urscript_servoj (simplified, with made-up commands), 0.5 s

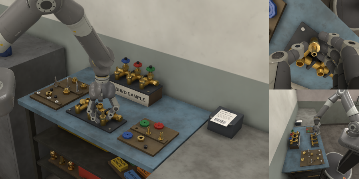R joints 29 43 40 119 -59 42 -129, 521 41 60, 0 0 -100, -96 29 0, 26, tips 0 -25 176, 30 19 179, 0 24 179, -30 19 179. Torso joints 809. Base. Camera 324 -1283 917, 22 85 -48, 97 -24 2
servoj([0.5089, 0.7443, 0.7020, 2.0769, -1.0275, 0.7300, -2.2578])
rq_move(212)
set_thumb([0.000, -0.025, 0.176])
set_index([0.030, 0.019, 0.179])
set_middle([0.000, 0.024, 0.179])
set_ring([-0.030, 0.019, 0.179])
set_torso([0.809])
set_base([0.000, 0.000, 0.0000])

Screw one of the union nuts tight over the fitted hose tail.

servoj([0.4480, 0.7103, 0.6240, 2.0792, -0.9312, 0.6833, -1.8508])
rq_move(239)
set_thumb([0.000, -0.009, 0.170])
set_index([0.030, 0.009, 0.176])
set_middle([0.000, 0.013, 0.176])
set_ring([-0.030, 0.010, 0.176])
set_base([0.000, 0.000, 0.0003])
